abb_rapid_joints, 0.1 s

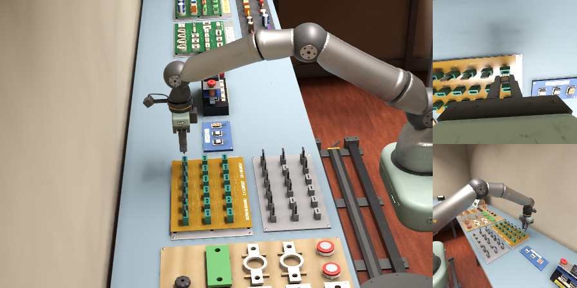R joints 2 52 -10 61 8 68 -12, 702 -85 890, 0 0 -100, 1 -100 0, 19. Torso joints 463. Base. Camera 632 1659 1984, -1 -85 -53, -100 4 -4
MoveAbsJ [2.4,52.1,-9.7,61.2,8.0,67.5,-11.8], vmax, fine, tool0;
g_MoveTo 18.8;
Set_torso [462.5];
Set_base [0.0,0.0,0.0];

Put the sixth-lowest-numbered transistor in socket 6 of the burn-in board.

MoveAbsJ [2.4,52.4,-9.6,61.4,8.0,67.0,-11.8], vmax, fine, tool0;
g_MoveTo 0.0;
Set_base [0.0,-0.1,0.0];
